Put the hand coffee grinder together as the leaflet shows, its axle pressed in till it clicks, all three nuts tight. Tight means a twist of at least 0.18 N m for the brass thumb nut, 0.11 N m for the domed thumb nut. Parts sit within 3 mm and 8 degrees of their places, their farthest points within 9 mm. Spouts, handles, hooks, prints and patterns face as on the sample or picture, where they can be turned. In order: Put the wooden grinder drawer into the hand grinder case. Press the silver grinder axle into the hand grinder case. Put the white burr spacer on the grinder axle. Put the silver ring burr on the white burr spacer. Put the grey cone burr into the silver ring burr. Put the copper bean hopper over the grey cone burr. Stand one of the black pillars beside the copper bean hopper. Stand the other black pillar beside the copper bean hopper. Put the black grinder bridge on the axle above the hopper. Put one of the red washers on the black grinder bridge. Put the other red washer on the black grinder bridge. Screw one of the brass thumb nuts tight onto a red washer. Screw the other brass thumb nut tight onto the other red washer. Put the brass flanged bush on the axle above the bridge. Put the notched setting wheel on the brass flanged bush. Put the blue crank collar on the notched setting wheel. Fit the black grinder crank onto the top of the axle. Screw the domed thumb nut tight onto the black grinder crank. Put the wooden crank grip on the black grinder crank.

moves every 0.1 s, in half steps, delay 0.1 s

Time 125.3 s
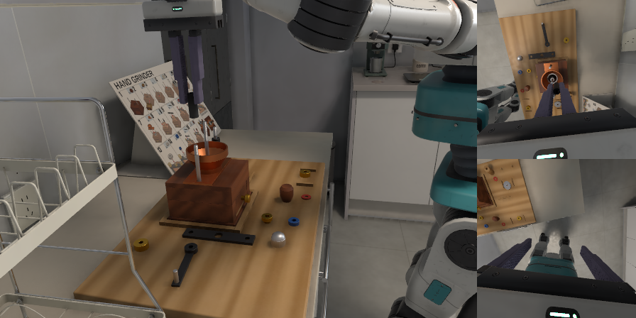C523 R576522500500600500559500581128e622467558 L477542419500600500402500522016e528505374

L507518455
L504516476
L502512492
L501508497
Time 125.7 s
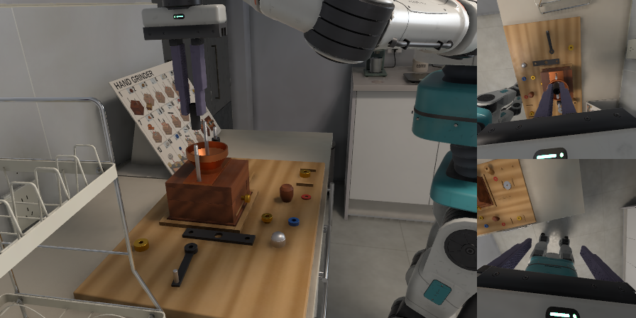C523 R576522500500600500559500581128e622467558 L478545410500600500402500522016e532507368

L500504500
hold
hold
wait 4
L500504496
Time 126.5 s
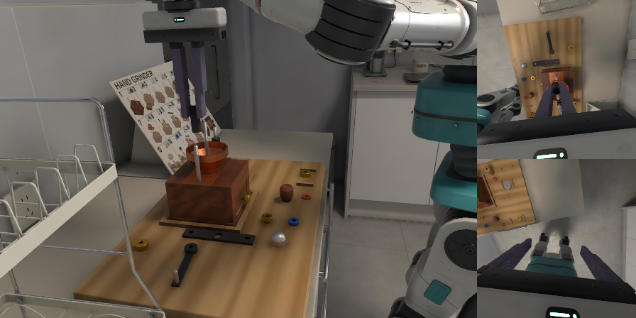C523 R576522500500600500559500581128e622467558 L478546410500600500402500522016e533508367

L496510490
L497514488
L497512488
L499512494
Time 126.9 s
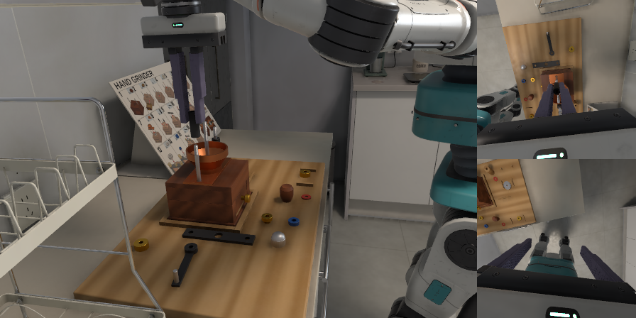C523 R576522500500600500559500581128e622467558 L478549408500600500402500522016e533508366

L499512498
L500514500
L500516500
L500522500
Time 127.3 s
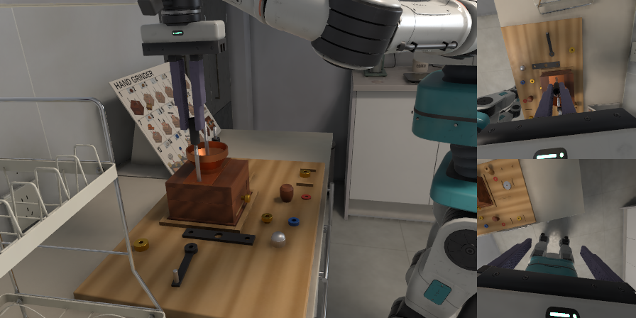C523 R576522500500600500559500581128e622467558 L477552408500600500402500522016e534509365

L500526500
L500524500
L500518500
L500508500
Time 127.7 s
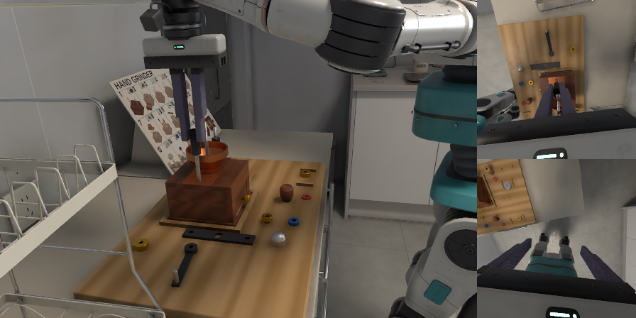C523 R576522500500600500559500581128e622467558 L477557408500600500402500522016e535510364

hold
hold
L500512500
L500528500
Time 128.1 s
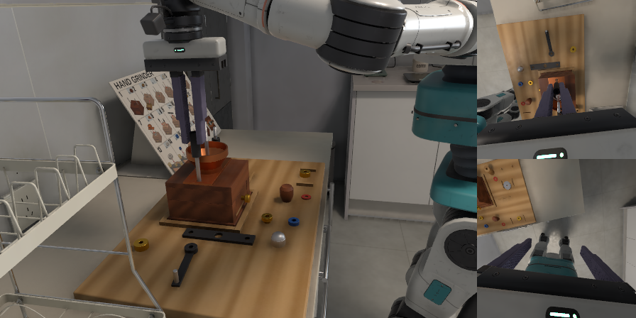C523 R576522500500600500559500581128e622467558 L477558408500600500402500522016e535510364

L500546500
L500554500
L500544500
L500526500
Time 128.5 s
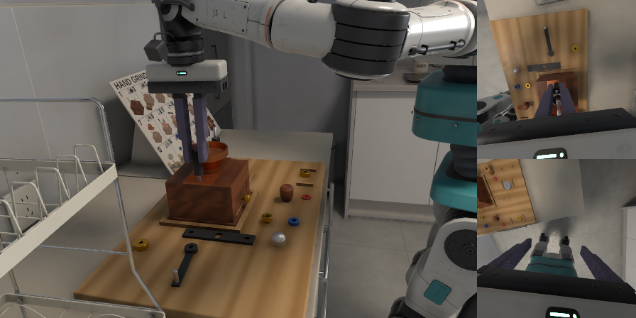C523 R576522500500600500559500581128e622467558 L477568408500600500402500522016e536512363

L500510500
hold
hold
L500500500500500500510
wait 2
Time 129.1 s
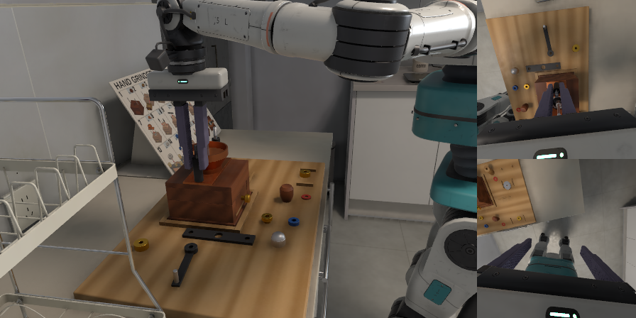C523 R576522500500600500559500581128e622467558 L477570408500600500402500522016e536513362

hold
L500494500
L500482500
L502464499e499488506
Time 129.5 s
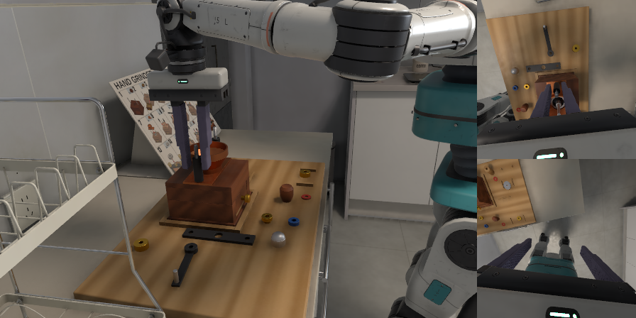C523 R576522500500600500559500581128e622467558 L477569408500600500402500522026e536513362

L502444499e496484505
L505444497500504500515
L510462494500508500500
L511478491500516500500
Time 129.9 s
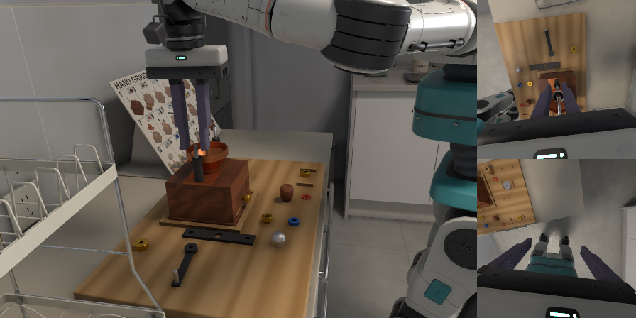C523 R576522500500600500559500581128e622466558 L478559407500600500403500523026e536510363

L511488491499526498500
L511494491499534498500
L511496491500536500500
L514498489500536500500
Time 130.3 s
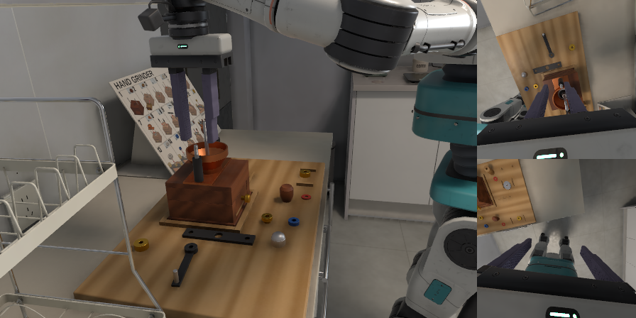C523 R576522500500600500559500581128e622466558 L480556405500600500409500540041e537510362

L516500488500534500500
L516502488500534500500
L517502489500536500500
L514504489500536500500
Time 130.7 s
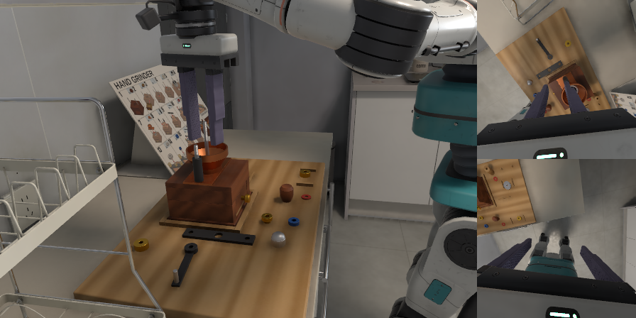C523 R576522500500600500559500581128e622466558 L484556403500600500423500563041e540511359

L514506489500534500500
L516510488500534500500
L518516487499536498500
L519524486499536498500
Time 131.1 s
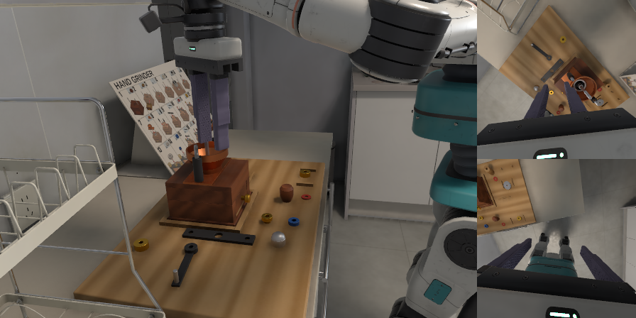C523 R576522500500600500559500581128e622466558 L487557400500600500442500582041e543512356

L519530486500536500500
L518532487500534500500
L518532487502534499500
L518532487502536499500
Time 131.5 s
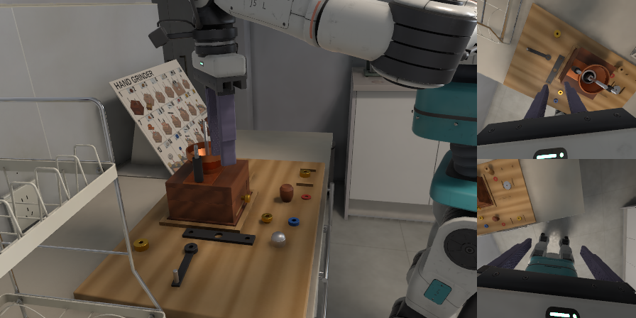C523 R576522500500600500559500581128e622466558 L491563397500600499467501594041e548513352

L516534488500536500500e522510486
Re499504498 L516534488500534500500e520512487
L516532488500534500500
L514532489500534500500
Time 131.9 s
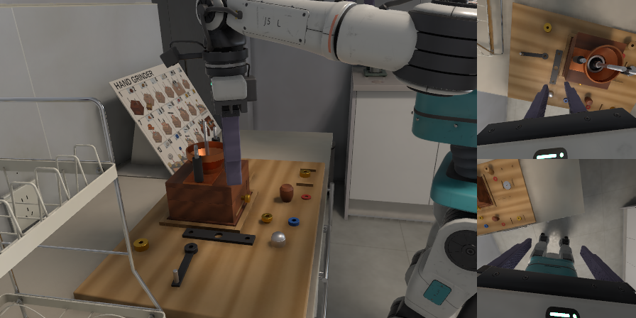C523 R576522500500600500559500581128e622467558 L495571394500600500493500600041e553515349

L514538489500536500500
L513550490500530500500
L512568493500522500500
L509570492500514500500
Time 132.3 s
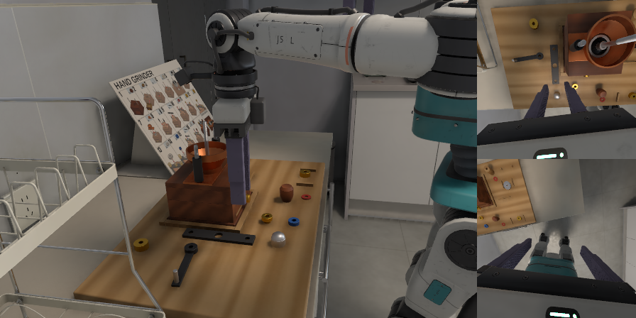C523 R576522500500600500559500581128e622467558 L498579392500600500519500598041e557515346

L506554494500508500500
L503534498500504500500
L500518500
hold
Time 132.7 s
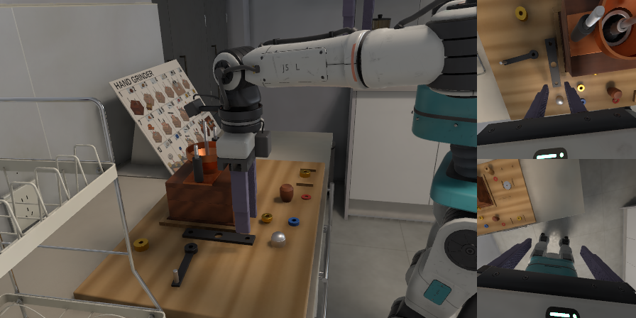C523 R576522500500600500559500581128e622467558 L499592391500600499526500596041e558515346

hold
L500500500
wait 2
L500510500
L500520500501500502500
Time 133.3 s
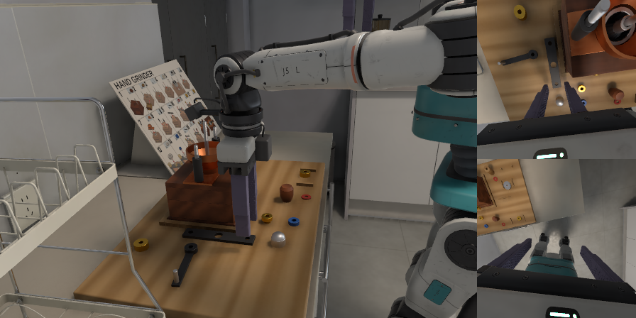C523 R576522500500600500559500581128e622467558 L499593391500600500526500596041e558515346

Re498500501 L498526501e500508500
L500528500
L498522501
L500514500
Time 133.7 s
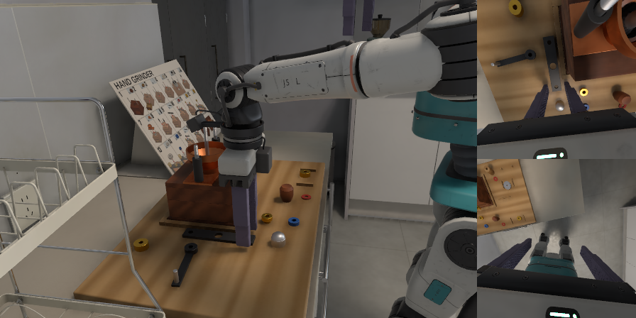C523 R576522500500600500559500581128e622467558 L499598391500600500526500596041e558516346

L500506500
hold
hold
L500500500502500499460
hold
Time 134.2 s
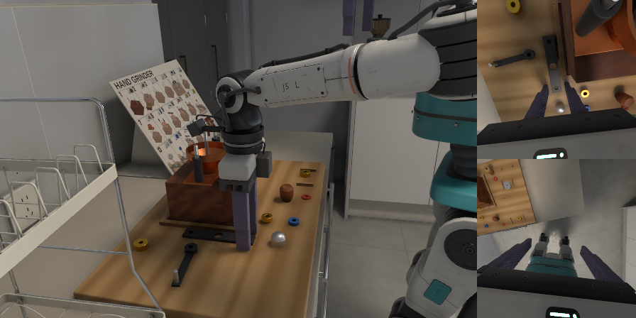C523 R576522500500600500559500581128e622467558 L499600391499600500526500596041e558515346

L500500500500500500500
hold
hold
hold
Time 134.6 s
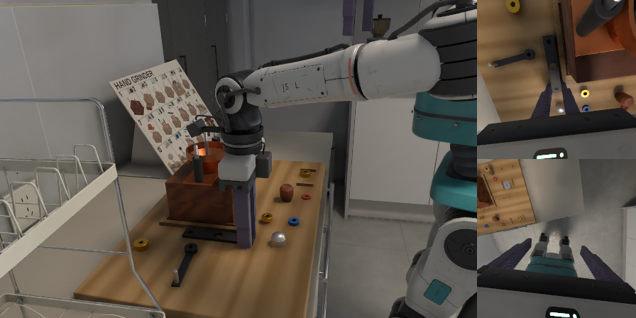C523 R576522500500600500559500581128e622467558 L499600391500600500526500596025e558515346

L500498500
L500490500
L500478500
L500462500
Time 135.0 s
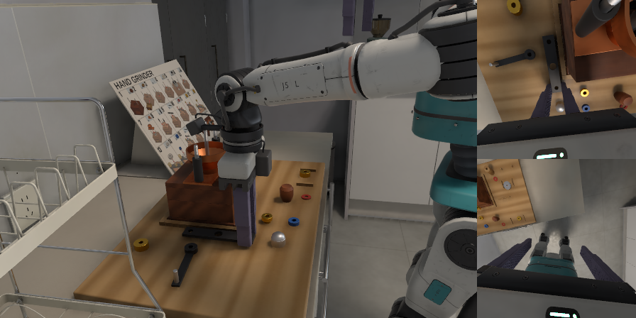C523 R576522500500600500559500581128e622467558 L499598391500600500526500596025e558515346

L500452500
L500458500
L500470500
L500484500
